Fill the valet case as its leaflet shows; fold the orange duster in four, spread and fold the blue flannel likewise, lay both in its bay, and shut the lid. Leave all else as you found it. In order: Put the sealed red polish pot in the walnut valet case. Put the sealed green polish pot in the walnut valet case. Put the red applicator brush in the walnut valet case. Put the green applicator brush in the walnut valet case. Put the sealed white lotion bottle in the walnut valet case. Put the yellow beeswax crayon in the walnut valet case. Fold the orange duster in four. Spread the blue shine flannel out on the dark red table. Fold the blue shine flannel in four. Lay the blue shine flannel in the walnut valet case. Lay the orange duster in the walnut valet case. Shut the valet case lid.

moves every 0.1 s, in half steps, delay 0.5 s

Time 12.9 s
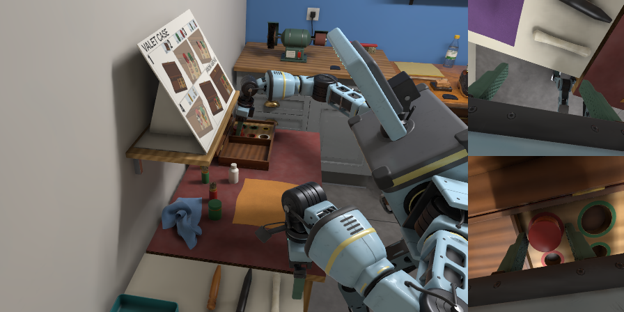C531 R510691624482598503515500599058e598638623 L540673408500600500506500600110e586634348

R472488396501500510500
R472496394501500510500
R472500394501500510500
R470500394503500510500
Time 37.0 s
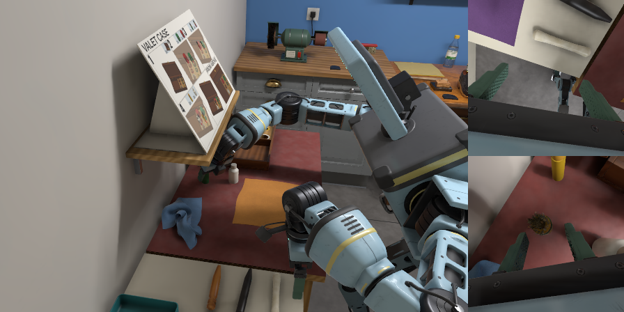C531 R478695542471587540581500559057e552639571 L540673408500600500506500600110e586634348

R500500500500500500460
R500500500500500500460
R500500500500500500460
R500500500500500500460
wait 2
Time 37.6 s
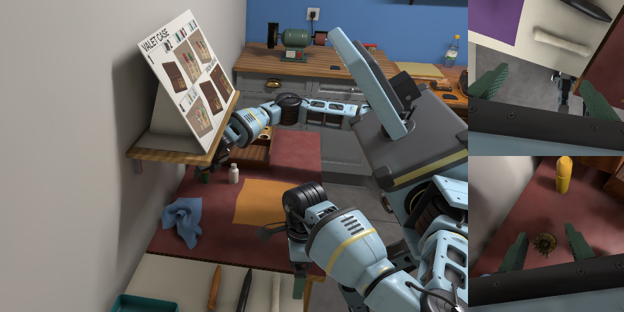C531 R476695545470587540581500559057e552640571 L540673408500600500506500600110e586634348

R502498498
R515488489500498500500
R531478476500496500500
R554482457500494500500
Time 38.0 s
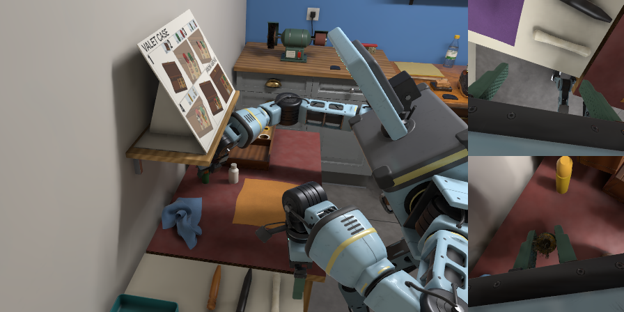C531 R476695545470587540581500559027e552640571 L540673408500600500506500600110e586634348

R573492440500492500500
R582496433500492500500
R584496437500492498500
R589488455500492498500e507482514
R591478481500492498500
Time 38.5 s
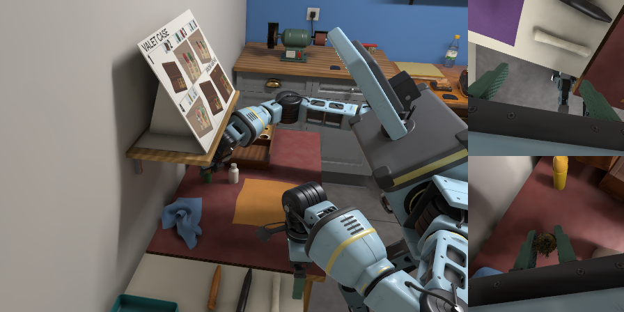C531 R479693543469586540580500560027e553638573 L540673408500600500506500600110e586634348

R582466525
R566460562500498498500
R549456583500496498500
R539458590500492498500
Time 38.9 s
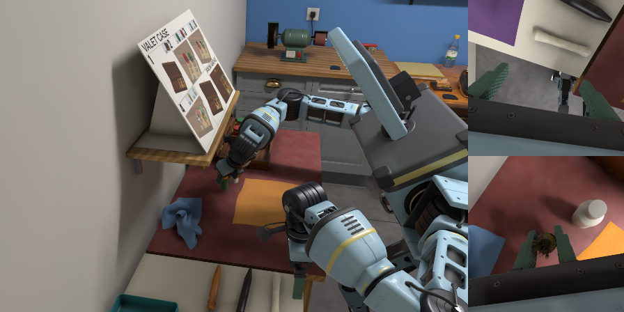C531 R496691529467586538576501565027e554637575 L540673408500600500506500600110e586634348

R530458594500490500500
R524462597500490500500
R520468601500490498500
R518474601500490498500
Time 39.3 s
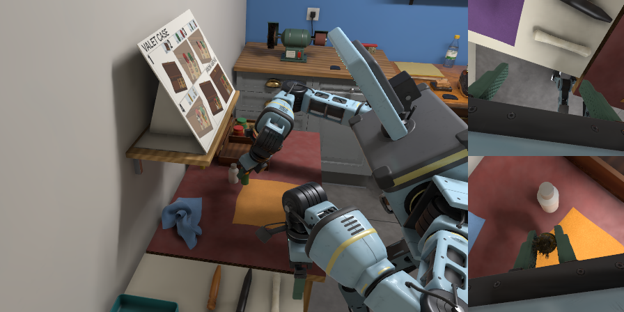C531 R515684536465586536573501569027e562631591 L540673408500600500506500600110e586634348

R518484603502492500500
R520494605502496500500e590512557
R520504605500498500500e591512549
R518508605e587524541
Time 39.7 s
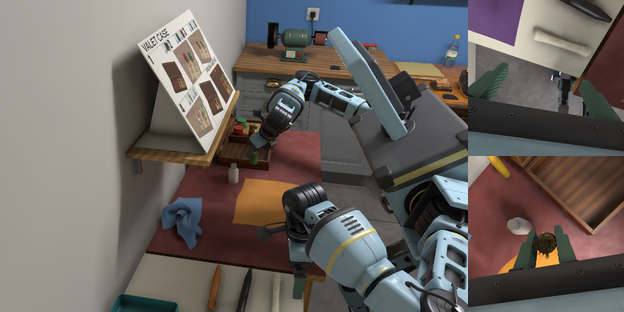C531 R521675556462586533567501574027e578629609 L540673408500600500506500600110e586634348

R520510605e584526533
R520510605
R520510605
R520512605
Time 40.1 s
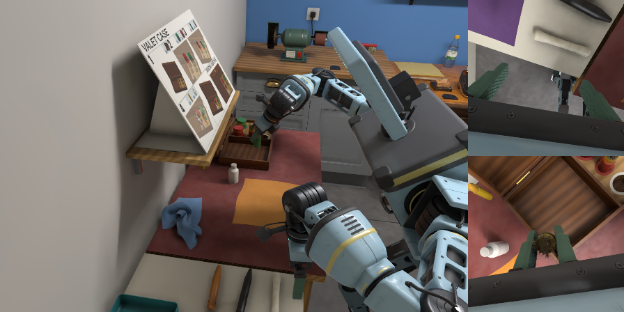C531 R525672579461586532563500577027e598632622 L540673408500600500506500600110e586634348

R520512605
R518510605
R508514600500496500500
R495518590500492500500
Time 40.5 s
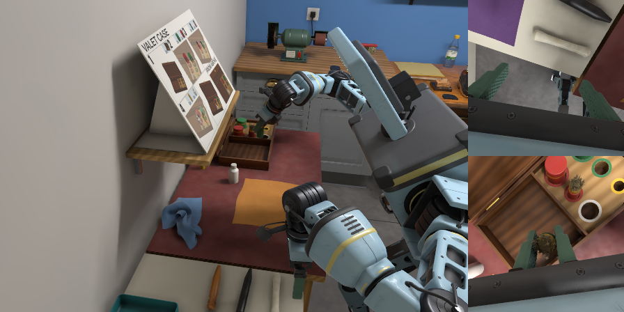C531 R528674599461587531563500578027e612636627 L540673408500600500506500600110e586634348

R481524577502486500500
R468528564502482500500
R465526546500482500500
R466522532500484502500
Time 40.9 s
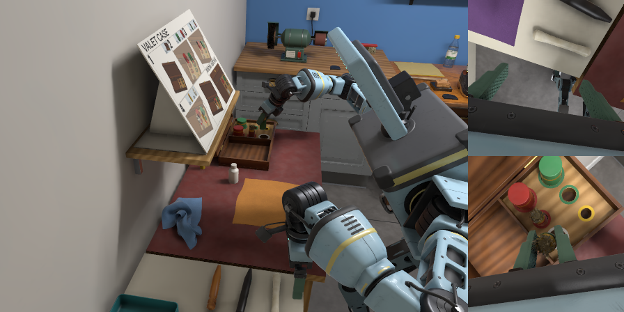C531 R532677625461587531563500578027e628641630 L540673408500600500506500600110e586634348

R479512515
R492504502
hold
hold
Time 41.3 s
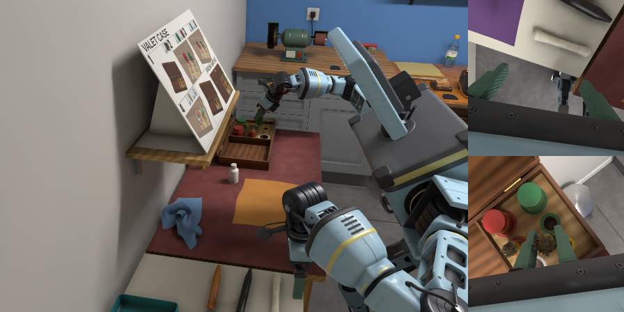C531 R527683641458587527554500584027e627641630 L540673408500600500506500600110e586634348

R500506500
R500510500
R500512500
R500512498500498500500
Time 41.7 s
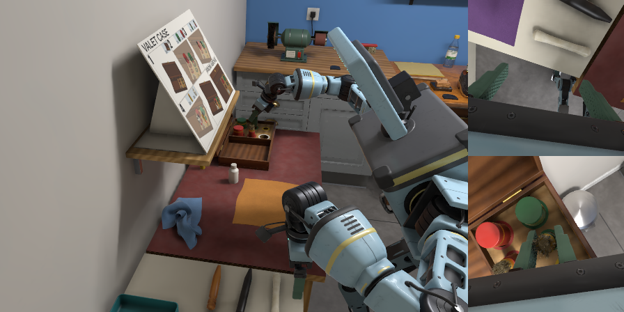C531 R524685644456586525549500587027e625642630 L540673408500600500506500600110e586634348

R500512500
R500512500
R500514500
R500518500
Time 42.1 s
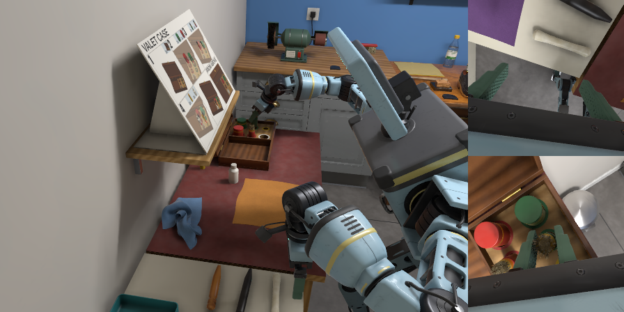C531 R524686644456586525549500587027e625642630 L540673408500600500506500600110e586634348

R500520500
R502518500
R500510500
hold
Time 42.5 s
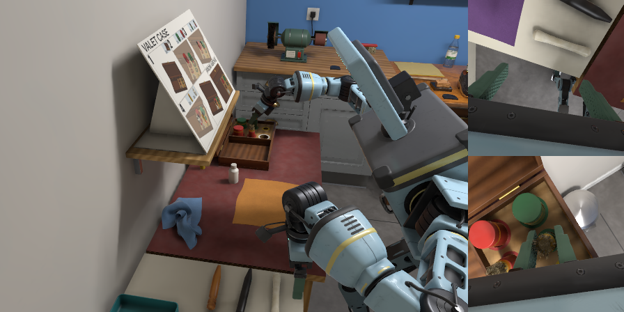C531 R524688644456586524548500587027e626642630 L540673408500600500506500600110e586634348

R500500500
hold
R500500500500500500524
hold
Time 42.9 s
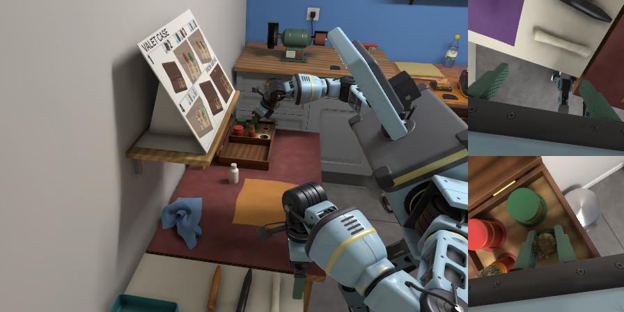C531 R524693644456586524548500588027e626642630 L540673408500600500506500600110e586634348

hold
hold
R500496500
R500476500500498498500
R500450498500496498500
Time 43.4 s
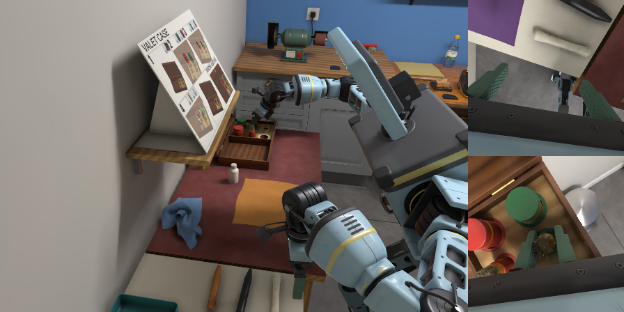C531 R524693644456586524548500587036e626642630 L540673408500600500506500600110e586634348

R500424494498494496500
R497410486498492494500
R492416460498490494500
R486438433498490494500
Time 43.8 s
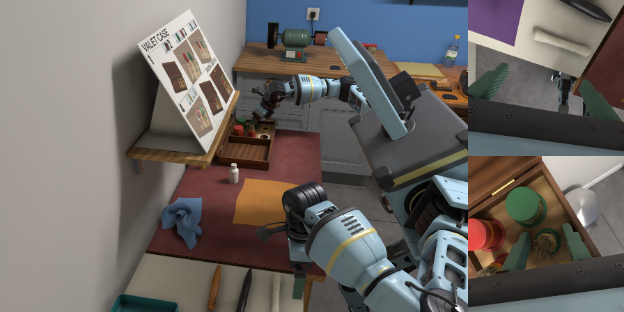C531 R524693644456586524548500587051e625642630 L540673408500600500506500600110e586634348

R483468411500492496500
R480488399500492496500
R480500397498492494500
R480502397498492494500
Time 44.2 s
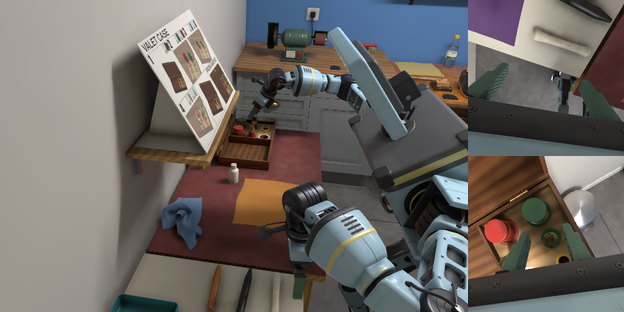C531 R524678642457588522544500590051e624641630 L540673408500600500506500600110e586634348

R482502395498490496500
R482500395498490496500
R482500395498492496500
R480502395498492496500
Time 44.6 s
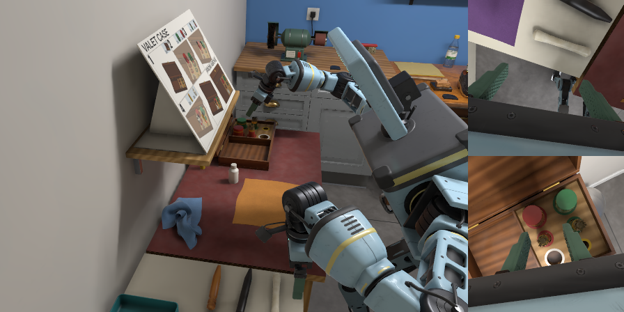C531 R520669624459589518538499592051e617639629 L540673408500600500506500600110e586634348

R480502397498492496500
R482500397498492496500
R482500397498492496500
R480502397498490496500
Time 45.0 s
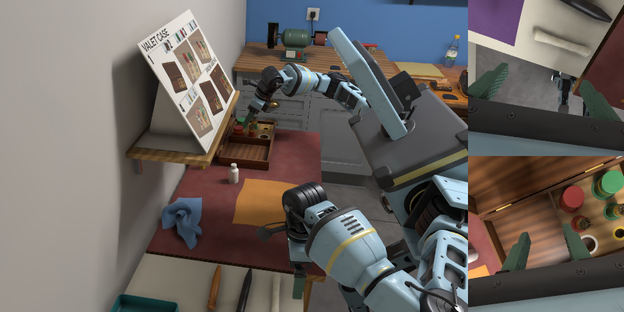C531 R516669599461591514531499595051e603637625 L540673408500600500506500600110e586634348

R480502397498490494500
R482504397498492496500
R482516405500492496500e455428449 Le500500502
R485532417500494496500e463430452
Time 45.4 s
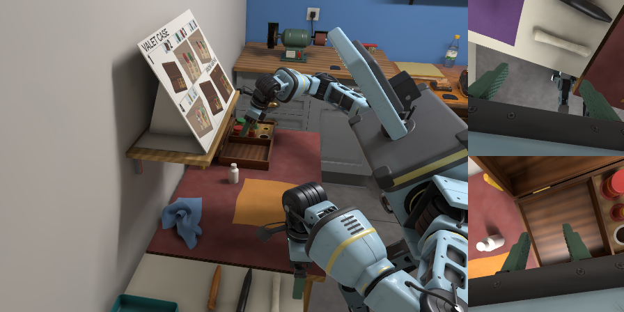C531 R512669576463592510526499597051e588636618 L540673408500600500506500600110e586634348

R491542446498496498500
R497550476
R498528498
R500510500
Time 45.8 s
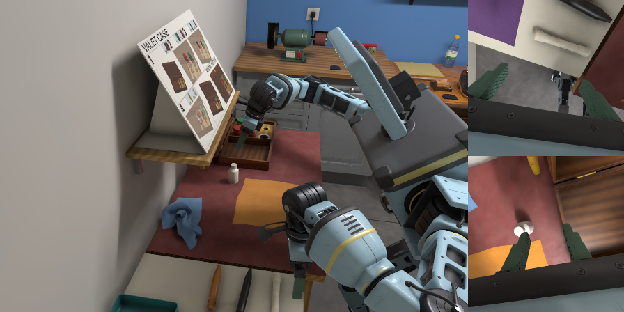C531 R508671553466594507519500598051e575631607 L540673408500600500506500600110e586634348

R502500500
hold
R498502502500500500514
R494518502
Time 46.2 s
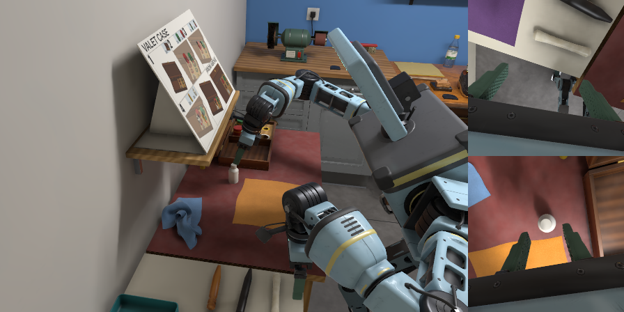C531 R506679544467594506517500599051e571629602 L540673408500600500506500600110e585634348

R492534502
R488546503
R486550503500500502500
R488548503
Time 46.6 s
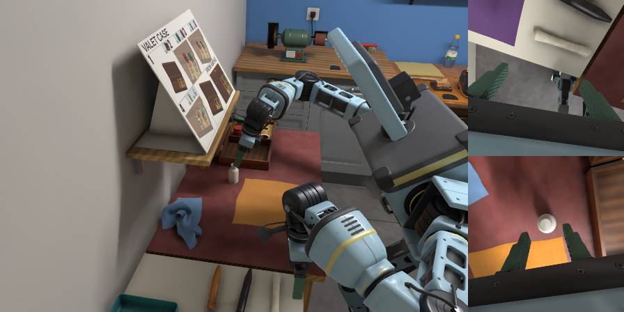C531 R507680544467594505517500599051e572629603 L540673408500600500506500600110e585634348

R490538503
R494520500
R498506500
hold
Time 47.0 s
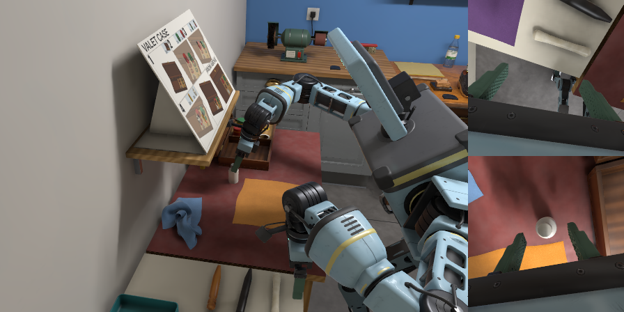C531 R505686544467594505517500599065e571632602 L540673408500600500506500600110e585634348

hold
R500500500500500500460
R500500500500500500460
R500500500500500500460
